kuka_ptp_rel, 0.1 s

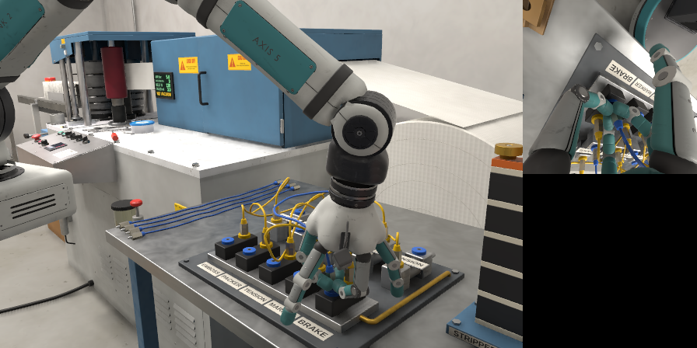R joints 73 45 86 9 58 -133, 256 -540 859, 8 18 -98, 58 79 19, 6, tips 0 -6 128, 89 -29 145, 11 2 131, -11 12 134, -89 -29 145. Torso joints 654. Base. Camera -289 -756 1189, 82 50 -26, 51 -86 -3

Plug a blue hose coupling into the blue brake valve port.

PTP_REL {A1 -0.08, A2 0.21, A3 -0.38, A4 -0.26, A5 0.39, A6 -1.50}
GRIP(0.0)
SET_ring({ring_x -0.4, ring_y 0.6, ring_z 1.4})
